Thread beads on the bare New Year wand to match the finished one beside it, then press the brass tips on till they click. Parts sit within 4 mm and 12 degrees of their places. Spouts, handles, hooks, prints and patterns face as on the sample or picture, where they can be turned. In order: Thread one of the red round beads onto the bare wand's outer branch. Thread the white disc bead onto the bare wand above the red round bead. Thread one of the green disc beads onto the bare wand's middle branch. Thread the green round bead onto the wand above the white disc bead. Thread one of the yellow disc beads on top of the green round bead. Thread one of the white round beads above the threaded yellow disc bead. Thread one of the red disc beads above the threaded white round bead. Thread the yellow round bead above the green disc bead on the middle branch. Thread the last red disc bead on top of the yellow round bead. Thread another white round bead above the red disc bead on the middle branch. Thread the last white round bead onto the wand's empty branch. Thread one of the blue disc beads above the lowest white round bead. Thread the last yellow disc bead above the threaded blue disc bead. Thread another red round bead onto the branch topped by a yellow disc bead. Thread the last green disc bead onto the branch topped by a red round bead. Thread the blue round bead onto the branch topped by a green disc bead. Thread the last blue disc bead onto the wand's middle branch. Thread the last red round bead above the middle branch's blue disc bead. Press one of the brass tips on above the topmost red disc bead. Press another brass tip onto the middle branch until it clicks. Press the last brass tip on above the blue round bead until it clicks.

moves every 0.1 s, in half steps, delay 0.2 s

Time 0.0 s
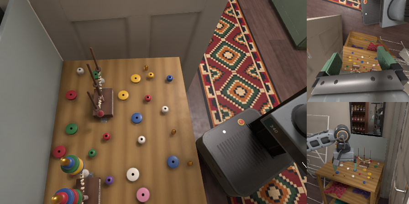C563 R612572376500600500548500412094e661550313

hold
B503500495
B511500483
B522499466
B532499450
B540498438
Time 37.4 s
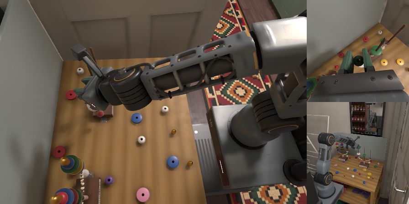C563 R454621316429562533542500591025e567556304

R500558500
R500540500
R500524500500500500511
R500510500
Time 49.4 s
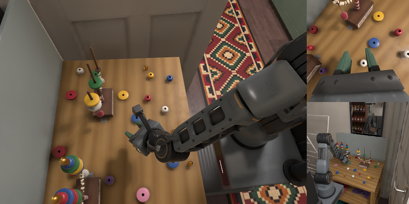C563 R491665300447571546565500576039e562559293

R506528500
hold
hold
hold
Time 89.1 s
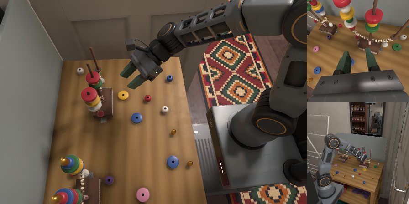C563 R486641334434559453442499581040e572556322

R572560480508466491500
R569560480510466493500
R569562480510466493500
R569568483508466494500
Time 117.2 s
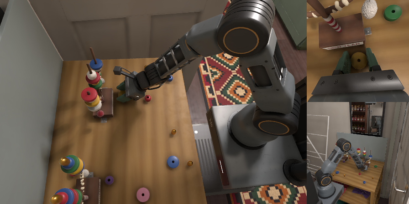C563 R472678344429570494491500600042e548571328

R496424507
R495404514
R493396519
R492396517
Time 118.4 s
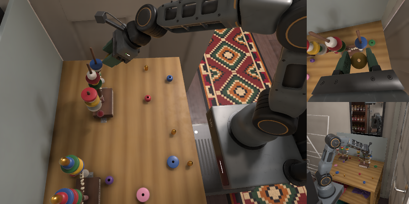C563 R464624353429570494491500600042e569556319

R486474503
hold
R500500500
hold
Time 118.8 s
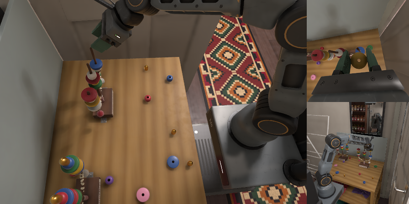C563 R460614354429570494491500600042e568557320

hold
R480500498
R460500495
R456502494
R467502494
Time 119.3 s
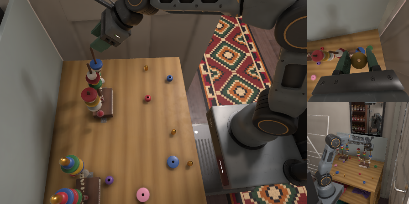C563 R457614354429570494491500600042e565558320

R482504496500500500500
R490508499
R496512502
R500520500
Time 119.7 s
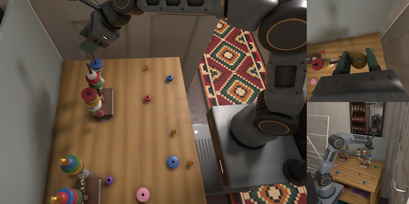C563 R451615353430571494491500600042e561560321

R500530500
R500538500
R500548500
R500554500
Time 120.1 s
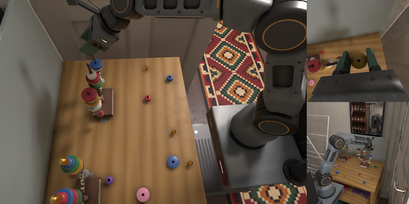C563 R451619353429571494491500600042e560561322

R500558500
R500556500
R500542500
R500526500500500500511
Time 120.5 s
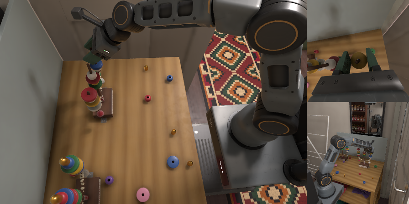C563 R451631353430571494491500600042e557563323

hold
hold
R500500500
hold
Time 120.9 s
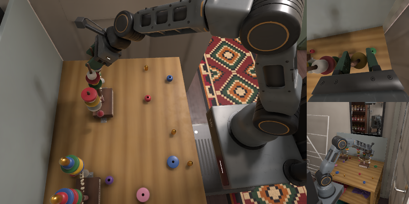C563 R451635353429571494491500600045e556564324

hold
hold
hold
R518498501
R540498502
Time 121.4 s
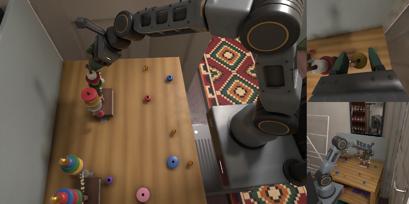C563 R451636353429571494491500600053e556564324

R569502500500498500500
R589514496500494500486
R596532489500488500500
R592548482500484500500
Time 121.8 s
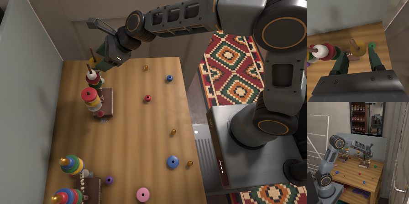C563 R464637353430571493489500599053e564559322

R583562474499480499500
R577570468499478499500
R571576466500476500500
R568578466500476500500
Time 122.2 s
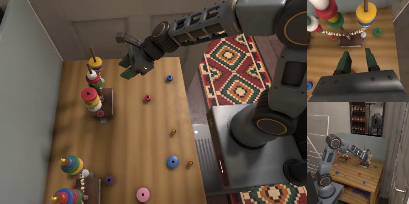C563 R482648348431571483476500597039e570557322

R563580466501478499500
R556580470501480499500
R538568481500486500500
R520550491500492500500
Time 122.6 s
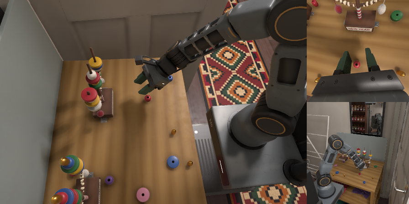C563 R495665341435571473461500592039e566559327

R507528496
hold
hold
hold
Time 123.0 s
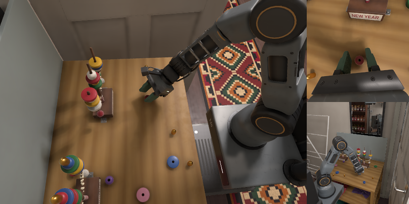C563 R498672339436571471458500591039e562562330

hold
R501520501
R501538501
R500536500
R500520500
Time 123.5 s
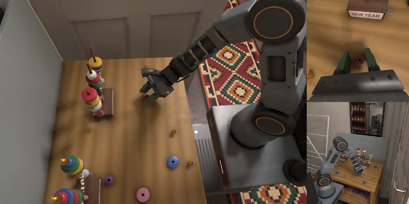C563 R498676340436571470458500591039e560564332

hold
hold
hold
R500500500500500500461
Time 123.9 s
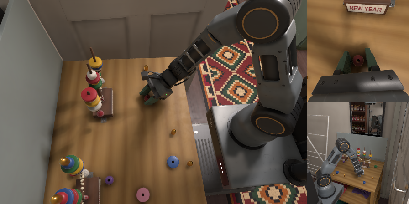C563 R498678340436571471458500591039e558566333

hold
hold
hold
hold
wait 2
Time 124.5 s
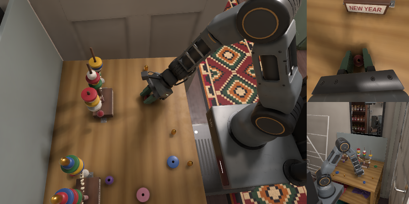C563 R498678340436571471458500591026e558566333

hold
R497480500
R493458502
R480432509
R464416518
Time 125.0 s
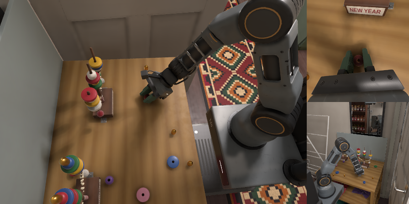C563 R497674340436571471458500591026e561563331

R451408522
R445406523
R445408523
R444408524
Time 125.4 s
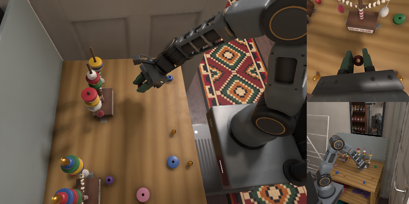C563 R488656344436571471458500591026e567558325

R444412524
R440412525
R438414524
R437414523
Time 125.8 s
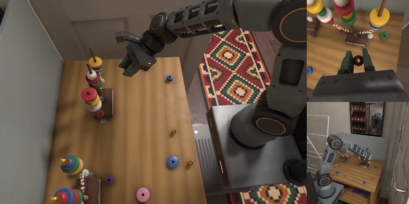C563 R476637349436571471458500591026e569557324

R435416521
R435422519
R445440514
R461458509
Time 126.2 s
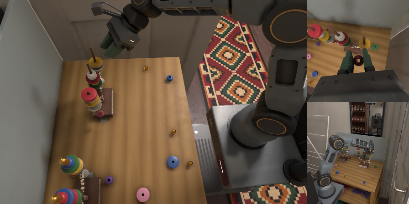C563 R463619354436571471458500591026e564560325

R480478503
hold
hold
hold
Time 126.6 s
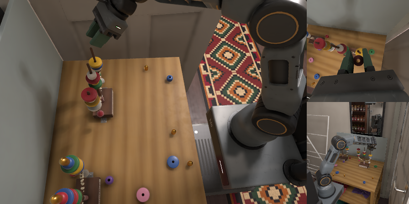C563 R458614355436571471458500591026e561562326

hold
R483500492
R466502484
R466506484
R480510489
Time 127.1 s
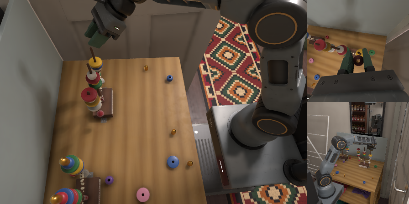C563 R454614354436571471458500591026e559563327

R493512496
R497520500
R499530501
R500540500
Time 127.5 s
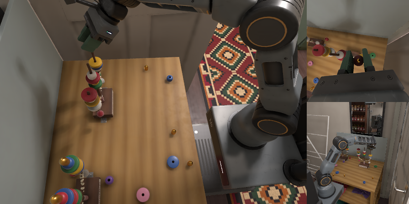C563 R451617352436571471458499591026e557564327

R500560500
R500576500
R500560500
R500532500500500500511
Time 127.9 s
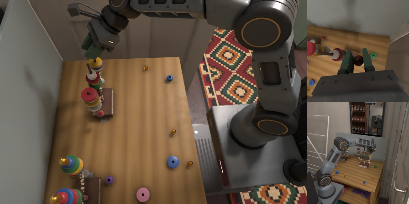C563 R451629352436571470458500591026e554566328

R501510499
R500504500
hold
hold
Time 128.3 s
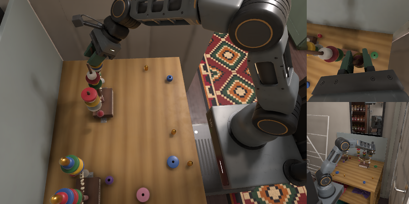C563 R452633352436571470458500591027e553567329

hold
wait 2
R517498508
R536500520
R556506537
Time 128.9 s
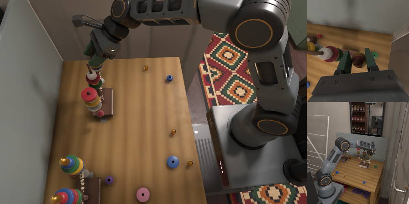C563 R452633352436571470458500591037e554567329

R562520548500498500519
R545546557
R518568559
R484586548499498499500
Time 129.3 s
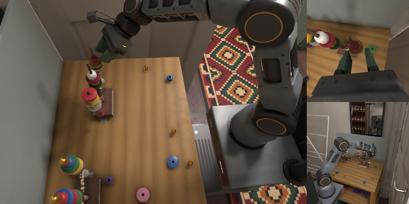C563 R463636360436570470458499591037e558565332

R458588535
R437586517
R424582505
R421580493501502501500
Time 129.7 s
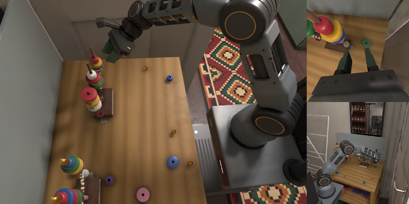C563 R459653370436571469456500590037e548578341

R425576489501504501500
R446564487
R467550491
R486526495
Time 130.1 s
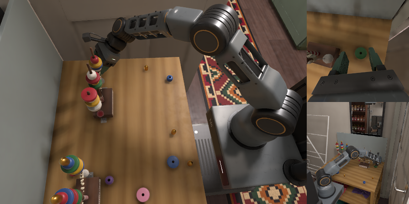C563 R443670369436571470457500591056e537594343

hold
hold
hold
hold
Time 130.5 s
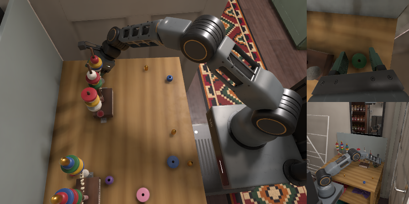C563 R441675368436570470458500591056e535597343

R501512501
R504522501
R503522500
R500514500
hold
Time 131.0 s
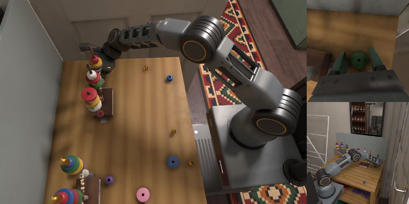C563 R441678368436570470458500591056e535598344

hold
R500502500
R500502500500500500460
R500502500499500499460
R500502500499500499460
hold
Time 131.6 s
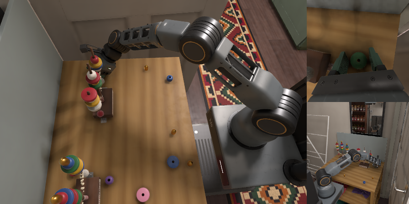C563 R441678368436570470458500591056e534599344

R501502499500500500460
R501502499500500500490
R500502497500500500490
R500502497499500499490
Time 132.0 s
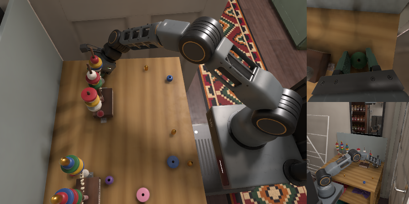C563 R441678368435570470458500591042e534599344

hold
R500502500
R500502500500500500500
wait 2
R501484501
R504464504
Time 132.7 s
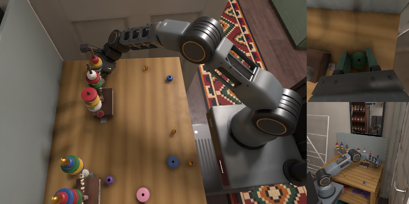C563 R441678368436570470458500591042e534599344

R514434511
R524416518
R532404522
R533404520500498500500
